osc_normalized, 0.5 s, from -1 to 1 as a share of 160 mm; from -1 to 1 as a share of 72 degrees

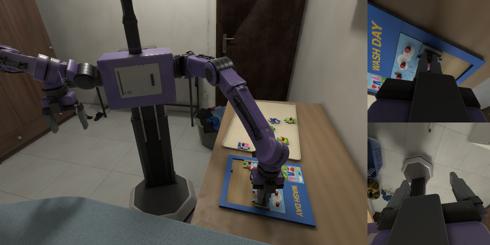R 381 -248 295, 0 0 -100, 0 -100 0, 94. L 622 396 38, 0 0 -100, -20 -98 0, 11. Base. Camera 1068 89 649, -86 9 -50, 15 99 -7

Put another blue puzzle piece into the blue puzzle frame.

[0.000, 0.000, 0.000, 0.000, 0.000, 0.000, -1.00, 0.001, 0.000, -0.060, 0.000, 0.000, 0.000, 1.00, 0.000, 0.000, 0.000]
